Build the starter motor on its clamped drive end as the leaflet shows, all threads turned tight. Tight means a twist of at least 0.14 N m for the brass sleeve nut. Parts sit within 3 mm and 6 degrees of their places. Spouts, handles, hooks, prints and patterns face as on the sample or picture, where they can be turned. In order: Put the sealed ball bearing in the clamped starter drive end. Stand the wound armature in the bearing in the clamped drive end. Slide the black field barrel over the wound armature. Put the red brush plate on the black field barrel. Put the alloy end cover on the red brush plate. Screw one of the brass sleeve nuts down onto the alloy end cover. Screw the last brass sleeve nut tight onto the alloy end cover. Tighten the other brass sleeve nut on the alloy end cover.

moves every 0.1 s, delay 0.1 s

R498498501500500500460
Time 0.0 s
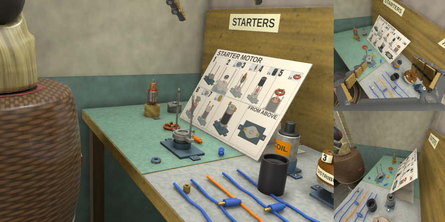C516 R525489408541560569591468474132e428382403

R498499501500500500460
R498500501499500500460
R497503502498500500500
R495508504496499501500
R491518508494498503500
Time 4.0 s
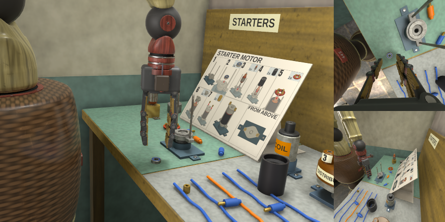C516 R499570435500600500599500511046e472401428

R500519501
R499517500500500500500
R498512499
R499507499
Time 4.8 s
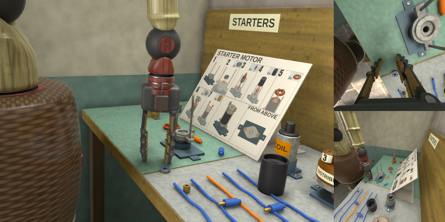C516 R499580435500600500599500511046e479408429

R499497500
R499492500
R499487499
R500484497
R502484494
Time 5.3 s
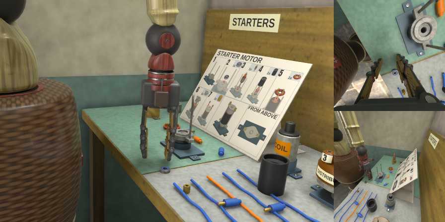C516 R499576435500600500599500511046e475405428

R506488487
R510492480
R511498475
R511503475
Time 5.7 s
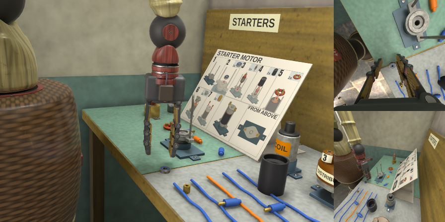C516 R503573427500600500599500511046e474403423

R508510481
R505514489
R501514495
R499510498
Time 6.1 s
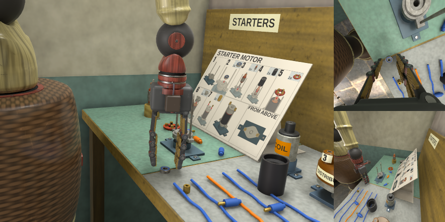C516 R505578422499600500599501511046e480407419

R499505500
R499502500
hold
hold
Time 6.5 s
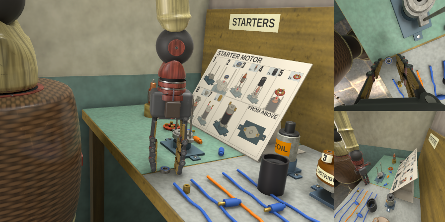C516 R505580422500600500599500511046e482409419

hold
R498498500500500500471
hold
R499499500
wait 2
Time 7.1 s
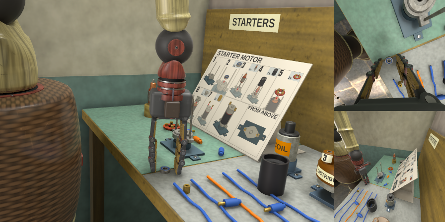C516 R505580422500600500599500511042e482409419

R499498500
hold
hold
hold
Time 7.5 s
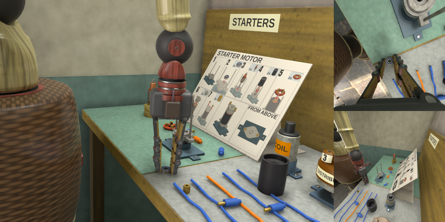C516 R505580422500600500599500511024e481409419

hold
R499499500500500500490
hold
hold
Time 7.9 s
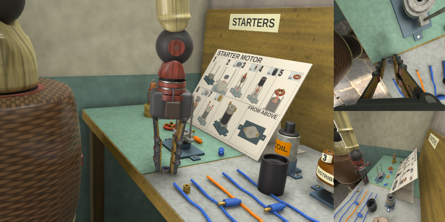C516 R505580422500600500599500511024e482409420

hold
R499497499
R499496500
R499493500
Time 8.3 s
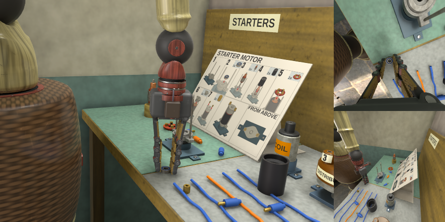C516 R505579422500600500599500511024e481409419

R499490501
R500484502
R501478504
R502470507500499500500
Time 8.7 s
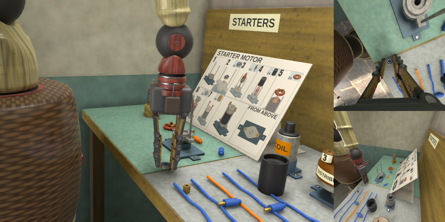C516 R506574423500600500599500511024e476404420

R502464509500498500500
R504458512
R505454515500498500500
R506452518501498501500
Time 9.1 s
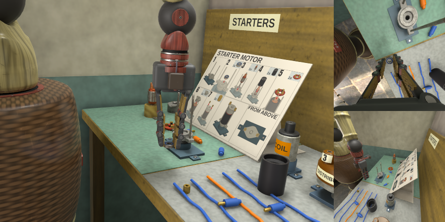C516 R507560427500600500599500513024e462394421

R506452520501498501500
R507453522500498501500
R508456525500498500500
R510461529500498500500
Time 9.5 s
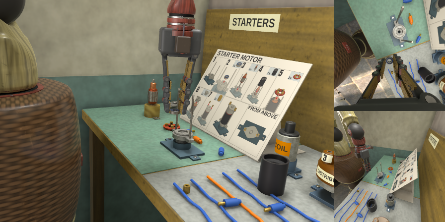C516 R510539437500600500599500516024e448386422

R511469531501497501500
R511479532
R510489530501498500500
R509498526
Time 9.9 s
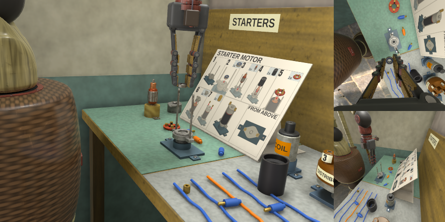C516 R514530449499600500598501519024e446385425

R506505520
R504509514501499500500
R502510508
R501508503
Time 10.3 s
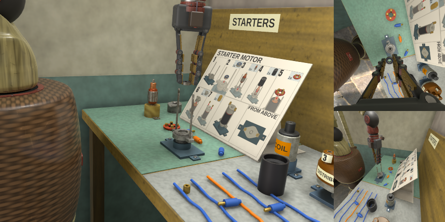C516 R516533457499600500598501521024e450387429

R500505500
R499502499
hold
R499499499
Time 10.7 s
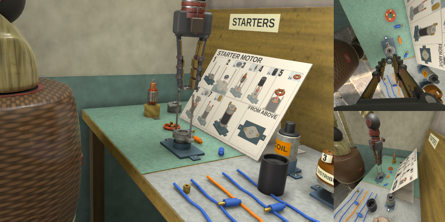C516 R517535458500600501598500521024e452388430

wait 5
R499499499
R499500499
R499502500
R499504501
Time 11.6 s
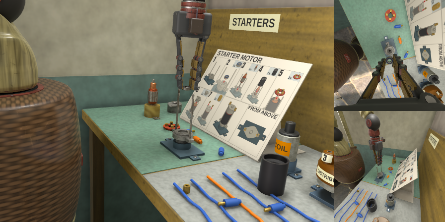C516 R516535458500600501598500521024e452388430

R499510502
R499517501
R499528500
R499536499
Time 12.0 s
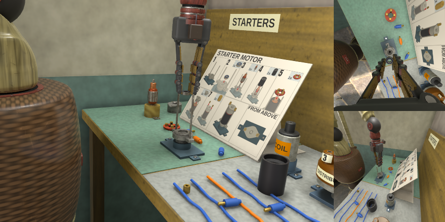C516 R516543459499600500598501521024e457392433

R499540499
R499539499
R499535499
R499529498
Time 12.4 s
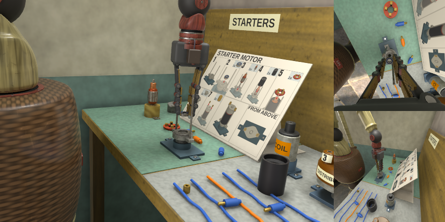C516 R516560459499600500598501521024e468400437

R499520498
R499512499
R500505499
R499501499
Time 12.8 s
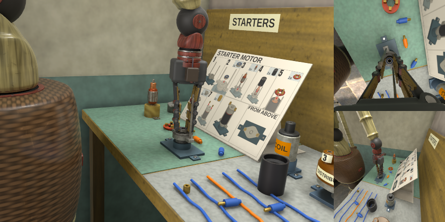C516 R516566459500600500598500521024e473404439

hold
hold
R500500499500500500510
hold
hold
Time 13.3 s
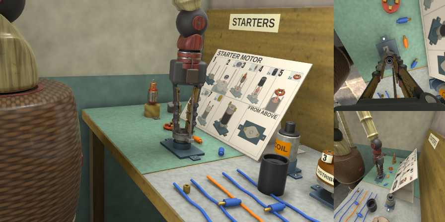C516 R516566459500600500598500521024e473404439

hold
R499499499
hold
hold
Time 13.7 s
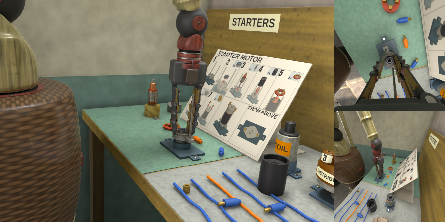C516 R516567459500600500598500521034e473404439

R499496499
R499493499
R499491499
R499492499
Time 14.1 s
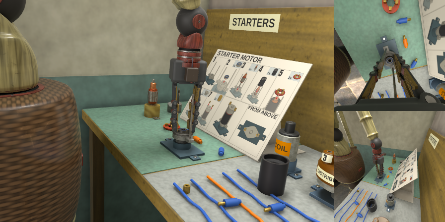C516 R516564459500600500598500521034e471403439

R500494500
hold
hold
R499499499500500499479
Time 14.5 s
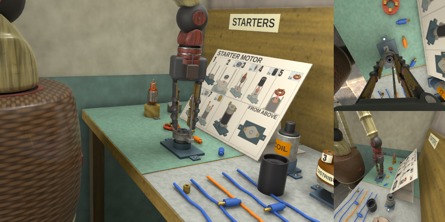C516 R516564459500600500598500521034e471402438

hold
hold
hold
hold
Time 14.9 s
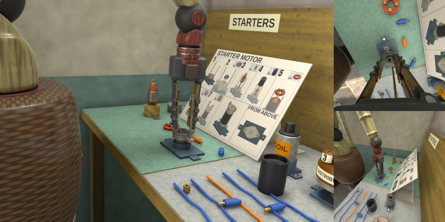C516 R516564459501600500598499521024e470402439

hold
hold
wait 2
R500500498
R500502498
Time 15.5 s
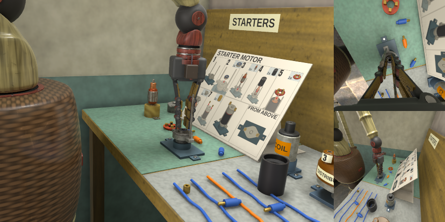C516 R516564459501600500598499521013e471402439

R499505499
R499507499
R499508499
R499509499
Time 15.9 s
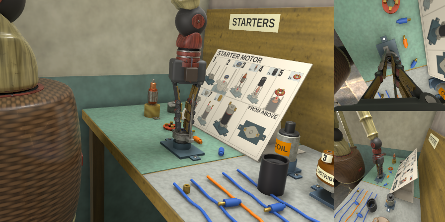C516 R516566459501600500598499521013e472404439

R500512499
R499514499
R499515499
hold
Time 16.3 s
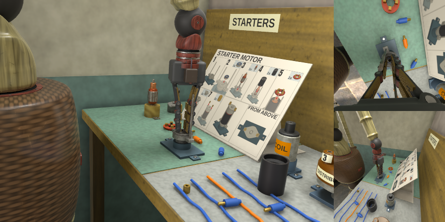C516 R516566459501600500598499521013e473404440

hold
R499514499
R499509499
R499503499
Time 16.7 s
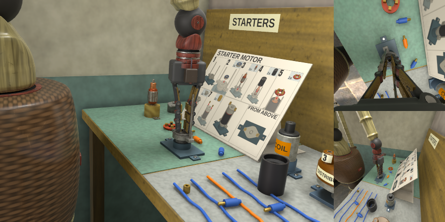C516 R516566459501600500598499521013e473404440

R499500499
R499498499
R499498499500500500500
hold
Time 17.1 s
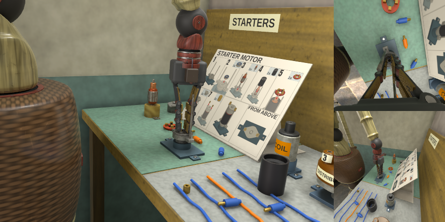C516 R517566459500600500598500521013e472404439

hold
hold
hold
hold
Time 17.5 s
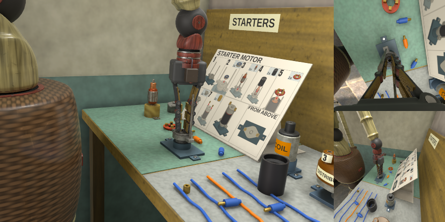C516 R516566459500600500598500521013e472404439

R500496499
R500491499
R499484499
R499473499
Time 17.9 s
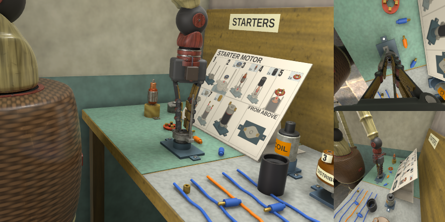C516 R516563459500600500598500521013e470402438

R499463499
R500454499
R500449499
R500446500
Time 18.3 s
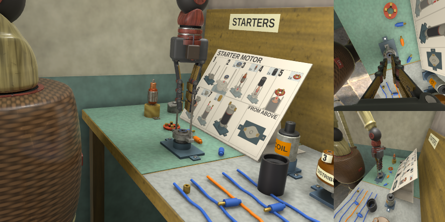C516 R516543459501600500598499521013e458393433

R499447501499499500500
R496451506499496499500
R492456513498493498540
R486466523496488496540
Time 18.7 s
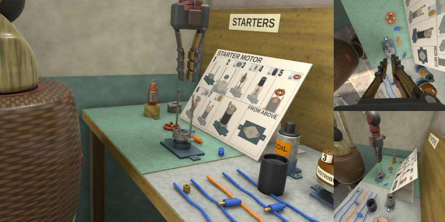C516 R514524463503600498596497527013e444385429

R481475532494483494540e477491507
R477486541494478492540e480494512
R474492546493476490540e483497515
R472500548493475490540e487501518
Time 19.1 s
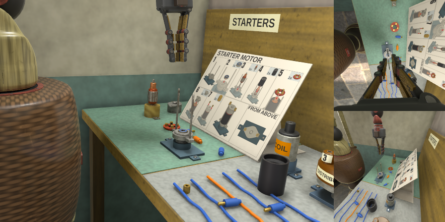C516 R504519480518598491582490556026e434382432

R472503549493474490540e490503521
R472508547493474490535e493505525
R472511547493474490500e495507529
R473515547494473490500e496510533
